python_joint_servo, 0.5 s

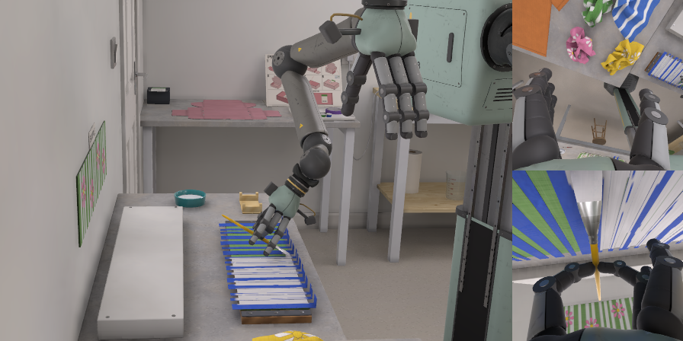R joints 50 61 -122 121 34 -63 0, 408 -279 74, 62 -10 -78, 25 97 7, 2, tips 0 -12 129, 23 78 145, 0 7 130, -23 77 145. L joints -32 144 27 82 -78 46 -156, 548 424 528, 0 0 -100, 0 -100 0, 126, tips 0 76 145, 23 -74 147, 0 -74 147, -23 -74 147. Torso joints 867. Base. Camera 1093 1246 720, -39 -88 -27, -92 40 3
right.servo_j([0.880, 1.068, -2.131, 2.120, 0.586, -1.096, 0.008])
right.gripper.move(0.002)
right.move_thumb(0.000, -0.012, 0.129)
right.move_index(0.023, 0.078, 0.145)
right.move_middle(0.000, 0.007, 0.130)
right.move_ring(-0.023, 0.077, 0.145)
left.servo_j([-0.551, 2.508, 0.467, 1.429, -1.367, 0.795, -2.715])
left.gripper.move(0.126)
left.move_thumb(0.000, 0.076, 0.145)
left.move_index(0.023, -0.074, 0.147)
left.move_middle(0.000, -0.074, 0.147)
left.move_ring(-0.023, -0.074, 0.147)
torso.move(0.867)
base.move(0.000, 0.000, 0.000)

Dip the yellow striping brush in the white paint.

right.servo_j([0.900, 1.102, -1.907, 2.016, 0.109, -1.003, 0.310])
right.gripper.move(0.000)
right.move_thumb(0.000, -0.004, 0.123)
right.move_index(0.023, 0.079, 0.145)
right.move_middle(0.000, -0.006, 0.121)
